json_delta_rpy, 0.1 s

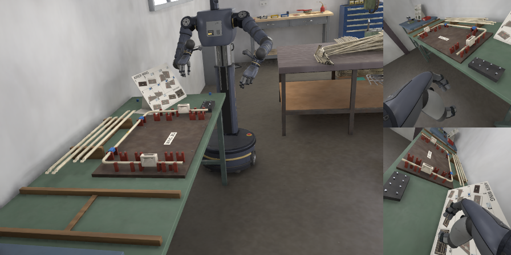R 507 -127 996, 0 1 -100, 95 -32 -1, 36, tips 15 22 124, 24 73 125, 7 73 125, -10 40 66, -21 40 59. L 658 324 952, -19 -32 -93, -96 28 10, 42, tips 15 -18 124, 23 -75 125, 7 -75 125, -10 -40 66, -22 -39 60. Base. Camera 2790 750 1562, -86 -34 -37, -32 94 -11

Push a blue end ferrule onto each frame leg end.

{"right": {"position": {"x": 1.4, "y": -17.0, "z": 20.2}, "grip": 0.40}}
